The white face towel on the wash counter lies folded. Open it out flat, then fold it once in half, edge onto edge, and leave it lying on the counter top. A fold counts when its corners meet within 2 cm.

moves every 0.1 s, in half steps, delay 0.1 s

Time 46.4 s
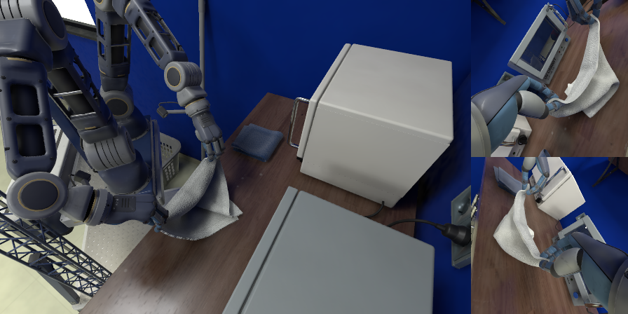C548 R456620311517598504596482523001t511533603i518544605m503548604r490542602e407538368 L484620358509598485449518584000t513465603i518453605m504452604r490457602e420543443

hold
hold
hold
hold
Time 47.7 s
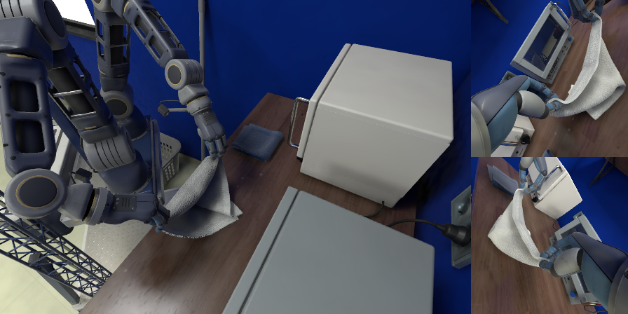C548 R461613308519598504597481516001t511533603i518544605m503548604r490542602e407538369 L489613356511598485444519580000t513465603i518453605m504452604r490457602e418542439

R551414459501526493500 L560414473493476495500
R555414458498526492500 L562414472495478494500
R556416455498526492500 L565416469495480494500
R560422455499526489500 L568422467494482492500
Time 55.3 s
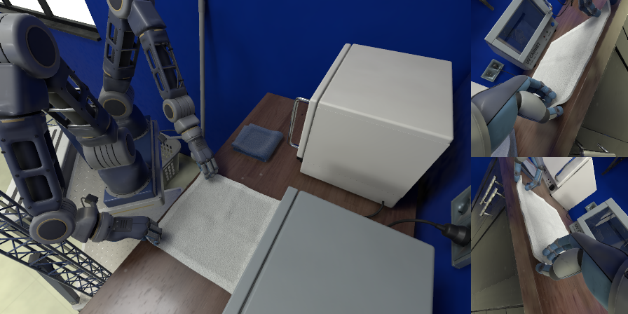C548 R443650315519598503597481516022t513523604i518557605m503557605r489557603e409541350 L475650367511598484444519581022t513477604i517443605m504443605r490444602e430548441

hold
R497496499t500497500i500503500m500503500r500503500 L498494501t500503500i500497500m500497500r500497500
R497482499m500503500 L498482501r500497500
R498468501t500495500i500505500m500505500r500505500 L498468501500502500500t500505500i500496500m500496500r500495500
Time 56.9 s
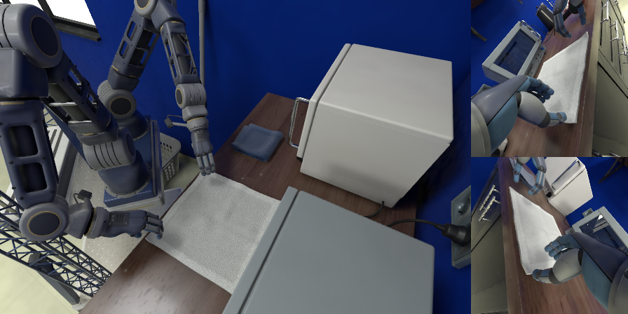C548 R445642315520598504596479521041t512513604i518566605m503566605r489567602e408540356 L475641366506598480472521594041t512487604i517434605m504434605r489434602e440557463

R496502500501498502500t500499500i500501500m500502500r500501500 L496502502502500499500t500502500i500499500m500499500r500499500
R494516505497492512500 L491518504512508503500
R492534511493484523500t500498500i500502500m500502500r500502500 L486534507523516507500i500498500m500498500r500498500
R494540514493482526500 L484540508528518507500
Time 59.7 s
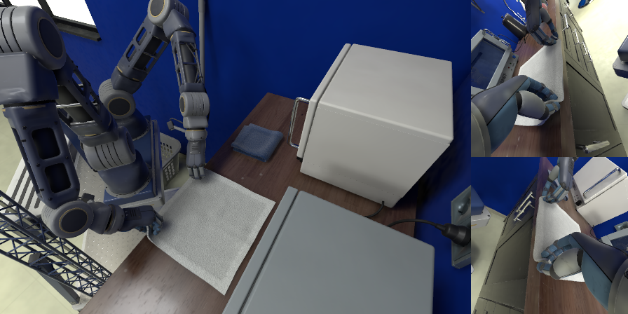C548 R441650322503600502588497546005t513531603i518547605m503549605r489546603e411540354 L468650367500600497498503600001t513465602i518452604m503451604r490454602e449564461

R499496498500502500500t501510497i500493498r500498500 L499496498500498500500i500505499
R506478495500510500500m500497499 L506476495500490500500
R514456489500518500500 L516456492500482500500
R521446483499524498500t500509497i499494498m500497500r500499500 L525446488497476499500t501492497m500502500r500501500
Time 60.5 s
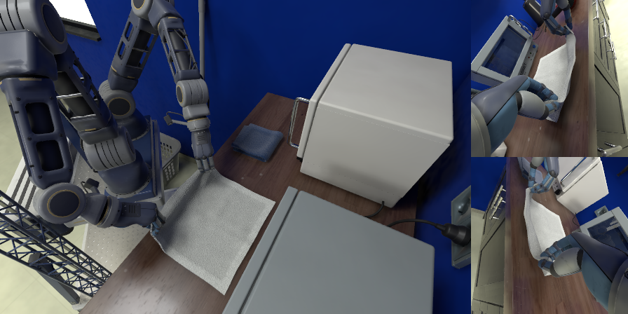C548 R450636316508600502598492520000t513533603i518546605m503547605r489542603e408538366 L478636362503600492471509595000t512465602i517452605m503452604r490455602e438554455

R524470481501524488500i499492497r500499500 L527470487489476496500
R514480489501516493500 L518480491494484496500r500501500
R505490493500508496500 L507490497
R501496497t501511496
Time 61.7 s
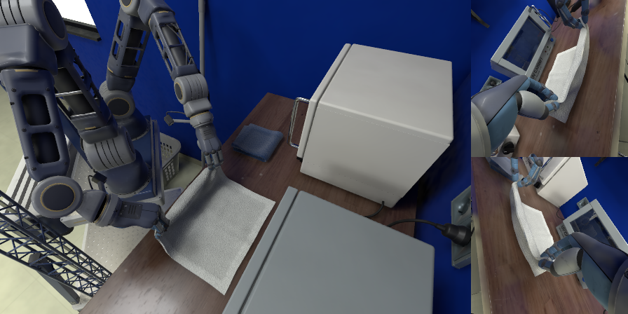C548 R454632313514599501599486507000t513533603i517546605m504546605r489540603e407538368 L482632360506599488460514590000t512465602i517452605m503452604r490456602e434551451

hold
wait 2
R527488478500512504500 L531488481504488503500
R557478457500526509500 L563478460506476504500
R575480448499532507500 L578478451506472504500
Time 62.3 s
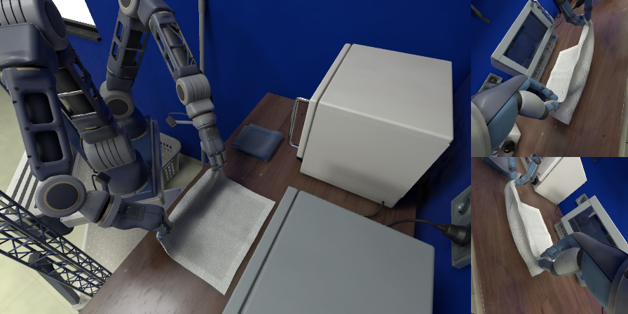C548 R458630310512599500599488501000t513533603i517545605m504546605r489540603e407538368 L487630357505599490454512588000t512465602i517452605m503452604r490456602e435551449

R575490448500534504500 L579490453505468502500
R572508452501536502500 L576510454503466501500
R568526456500536500500m500495498 L568526456501466497500
R562544463497532499500 L561544461499468498500
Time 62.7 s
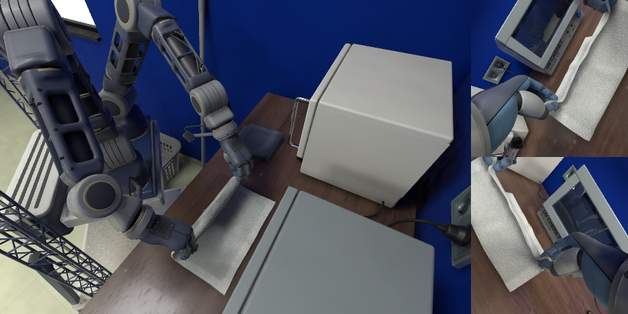C548 R476631298508600498596492473000t512533603i517545605m504547605r489540603e414539360 L505632346505600494432508573000t512465602i517452605m503452604r490456602e438554426

R554556465497526499500e538518441 L556554464499474498500t502492497
R542558473500520500500i500492497e535520439 L545560474501480497500
R532554478500514500500 L532554480501484497500
R522542485499510498500 L521544488500490500500
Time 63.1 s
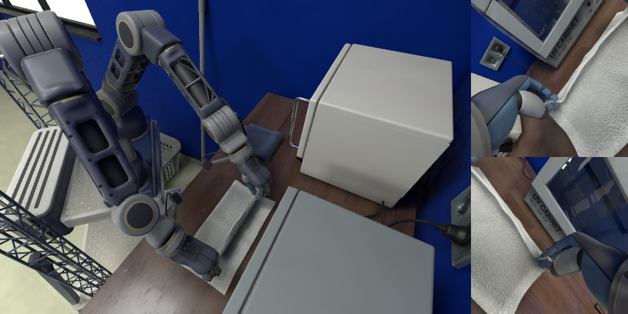C548 R486644292508600497591492458000t512533603i517545605m503546605r489540603e422543348 L516644340507600495422509561000t512464602i517453605m503452604r490456602e442561410

R514532491499506498500 L514534493500494500500
R506516495t501507497i500495498m500498498r500503500 L509516496t502496499i500503499m500501500r500498500
R504504498t501499500i500503500m500503500r500508500 L504504498t501505501i500497500m500496500r500493500
R503496496499500498500t500492501i500509500m500508500r499516501 L502496499499500498500t501511502i500493501m500494501r500492499
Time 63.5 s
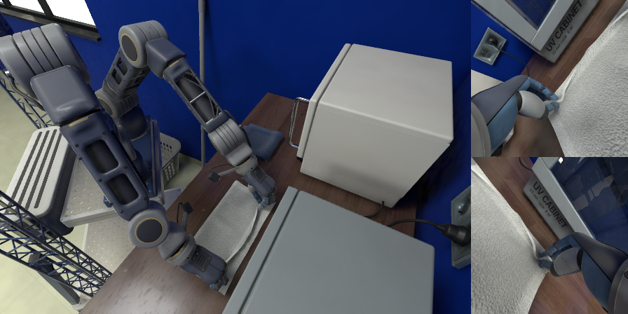C548 R489649291508600496589491456001t512533603i518545605m503547605r489542602e424545344 L518648338507600495420508559000t512465602i517452605m503451605r490455602e444565407

R503494496498500496500t500492501m500506500r500510500 L504496498498500496500t501512502i500493501m500494501r500492500
R504494498497500495500t500488501i500511500m500509500r501510499 L503496496496500495500t500511501i500492500m500494500r500491500
R504496498t500494500i500505500m500505500 L503496496496500495500i500495500m500495500
R503496496496500497500t500493500i500506500m500506500r500507500 L503494496497500495500t500506500i500494500m500494500r500493500
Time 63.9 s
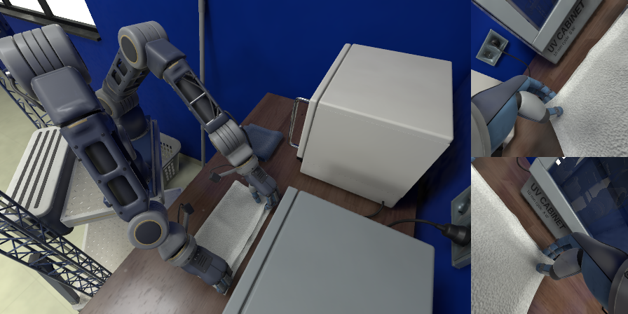C548 R490648290511599495589488456022t513522604i518557605m503557605r490556602e425545344 L519648337510599493420512559022t512478604i517443605m503444605r490443602e443565406

R503496496497500495500t500495500i500504500m500504500r500505500 L503494496498500496500t500505500i500495500m500495500r500495500
R504496498497500495500t500494500i500506500m500506500r500506500 L502496499498500496500t500506500i500495500m500495500r500494500
R504496498498500496500t500495500i500505500r500505500 L504496498496500497500t500505500i500496500m500495500r500495500
R504494498498500496500t500494500i500506500m500506500r500506500 L503496496496500495500t500506500i500495500m500495500r500495500
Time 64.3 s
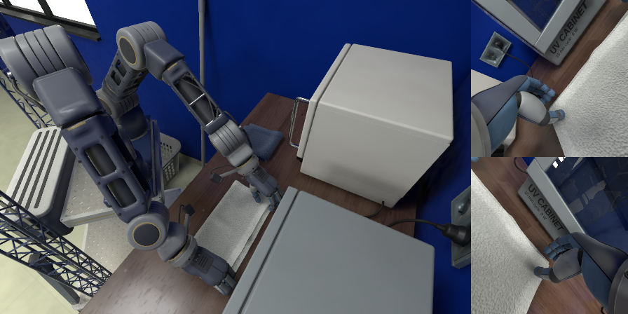C548 R491648289513599493589485456033t512517604i518562605m503562605r490562602e425546344 L520648337512599492420515559033t512483604i517438605m503438605r490437602e443565405

R503494496497500495500 L504496498
hold
L498498501499500498500
R498498501 L498498501
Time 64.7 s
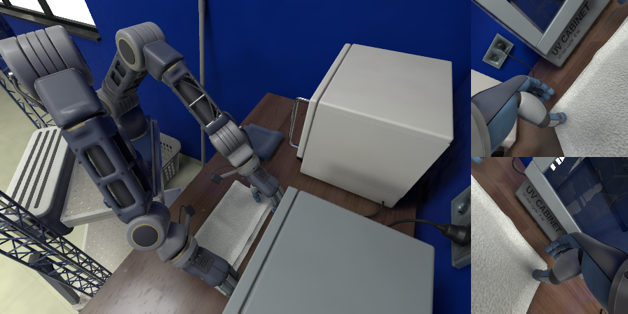C548 R492647288516598492588482457042t512512604i518567605m503567605r490567602e426546343 L521647336514599490421517558042t512488604i517434605m503434605r489433602e442565404

hold
hold
hold
R498470501t500497500i500503500m500502500r500503500 L498470501500502500500t500503500i500497500m500497500r500497500
R496442502500496500500t500495500i500505500m500505500r500505500 L496442502500504500500t500505500i500495500m500495500r500495500
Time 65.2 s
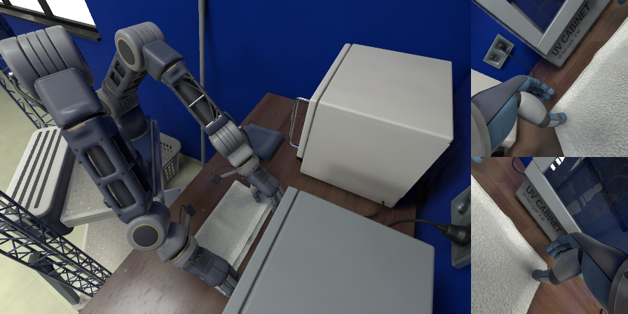C548 R492647288516598492588483457042t512512604i518567605m503567605r490567602e426546343 L521647336514598490421518558042t512488604i517434605m503434605r489433602e442565404

R484426503500494500500 L489424514500506500500
R469424504501492502500t500496500i500504500m500504500r500504500 L481424525501508502500t500504500i500496500m500495500r500495500
R453424509502490504500 L472424538501510502500r500497500
R441430511502490504500t500497500i500503500m500503500r500503500 L465430546502510504500t500503500i500497500m500497500r500497500
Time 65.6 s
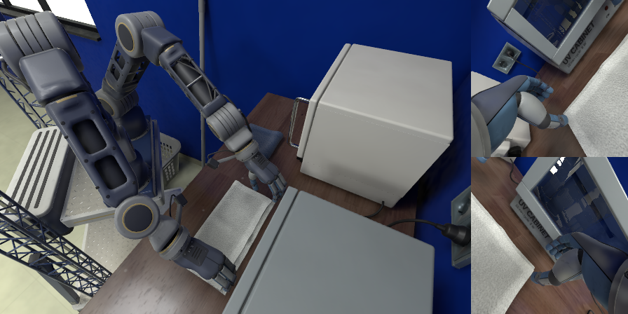C548 R489633289516599493590483460052t512507604i518572605m503572605r489572602e419542351 L519634339513599490423517562051t512493604i518429605m503429605r489428602e441560413

R436436511502490504500 L461434548504510503500
R443446510502492504500 L464444544504508503500
R463466507501494502500 L477466527501506502500
L492486511
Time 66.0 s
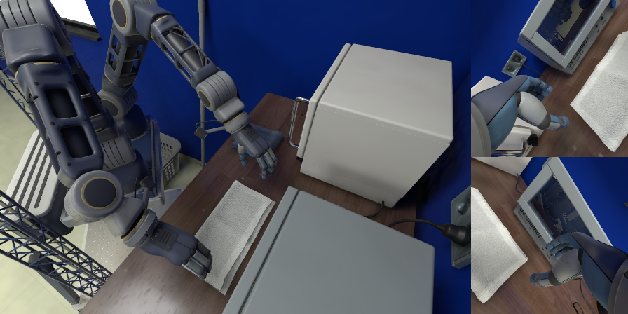C548 R477620291513599495593486466057t512505604i518574605m503574605r489575602e412539362 L512620348511599491427514567057t512495604i518426605m503426605r489425602e436552427

hold
L497498499
hold
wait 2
R499498498
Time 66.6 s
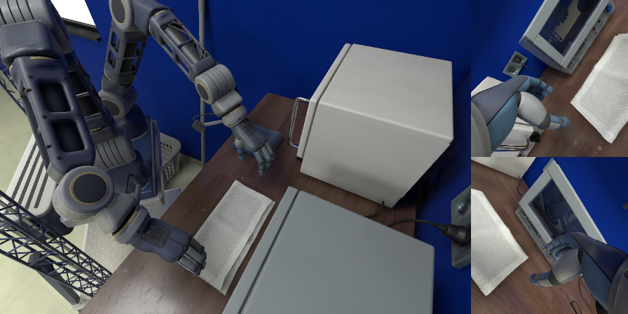C548 R476619291513599495593486467057t512505604i518574605m503574605r489575602e411538363 L511619350510599490428514568057t512495604i518426605m503426605r489425602e435551429

hold
hold
hold
hold
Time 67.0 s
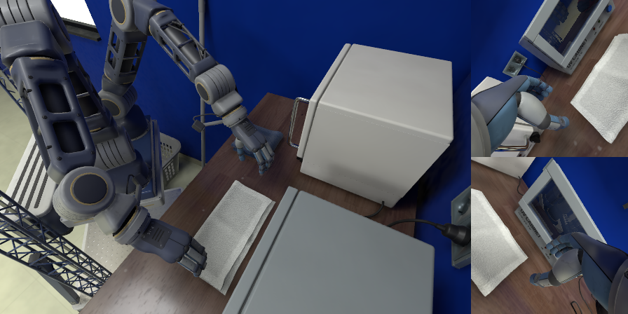C548 R476619291513599495593486467057t512505604i518574605m503574605r489575602e412538363 L511619350510599490428514568057t512495604i518426605m503426605r489425602e435551429

hold
hold
hold
hold
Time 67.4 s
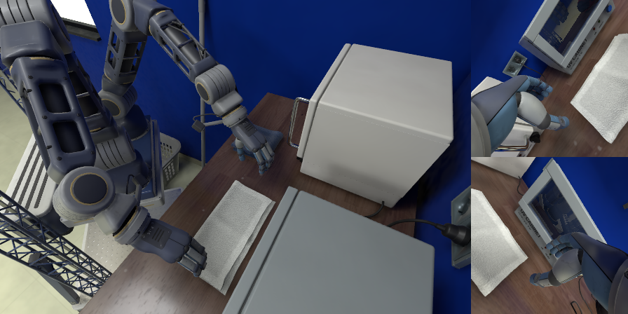C548 R476619291513599495593486467057t512505604i518574605m503574605r489575602e412538363 L511619350510599490428514568057t512495604i518426605m503426605r489425602e435551429

hold
hold
hold
hold
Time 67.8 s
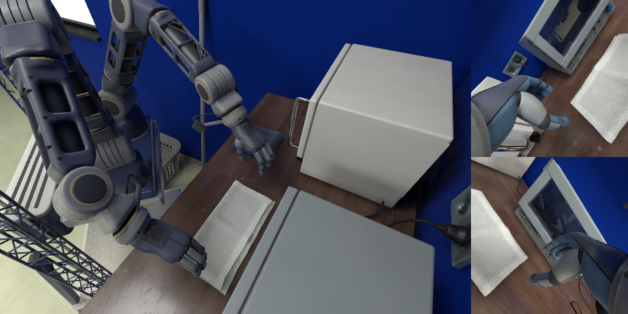C548 R476619291513599495593486467057t512505604i518574605m503574605r489575602e412538363 L511619350510599490428514568057t512495604i518426605m503426605r489425602e435551429

done
